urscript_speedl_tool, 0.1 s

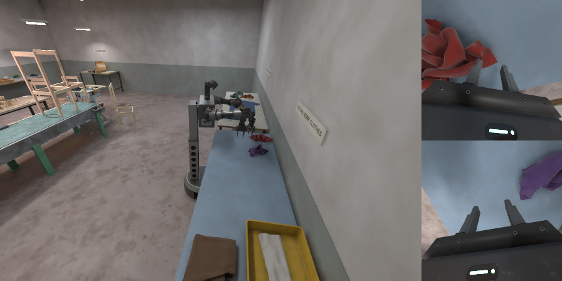R 357 958 1763, -1 100 -1, 100 1 2, 56. L 563 1128 2136, 0 100 0, -75 0 66, 40. Base. Camera 1180, 1 50 86, 100 -2 0

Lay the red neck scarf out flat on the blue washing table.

speedl(in_tool([0.000, 0.000, 0.000, 0.00, 0.00, 0.00]), a=5) # right
rq_move(126) # right
speedl(in_tool([0.003, -0.010, 0.094, -0.01, -0.02, -0.05]), a=5) # left
rq_move(167) # left
set_base([0.000, 0.000, 0.00])
